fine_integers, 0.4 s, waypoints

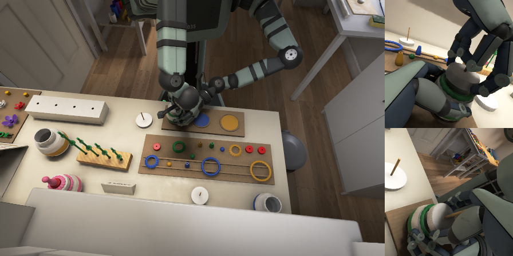R 392 -160 842, 0 -1 -100, -99 -11 0, 49, tips 13 8 105, 20 70 105, 5 69 105, -9 34 55. L 393 -159 802, -16 -94 -31, -99 17 0, 66, tips 13 -1 105, 18 -78 107, 4 -80 105, -10 -79 102. Base. Camera 820 -210 1478, -45 13 -88, 23 97 2
39166,-16015,84207,23377,-20868,50,4886,1279,825,10468,1985,7002,10549,529,6941,10519,-856,3376,5469,39274,-15922,80190,12889,-15284,9433,6568,1320,-70,10508,1780,-7822,10705,383,-7974,10534,-998,-7936,10242,0,0,0

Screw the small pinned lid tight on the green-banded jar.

39164,-16049,84091,18447,-25426,69,3297,1376,2813,10163,1884,6040,10430,528,5989,10318,-855,3378,5060,39287,-15924,80138,12873,-15298,9456,5056,1151,-4662,9609,1704,-6105,10808,339,-6301,10406,-882,-7012,10208,12,-17,5
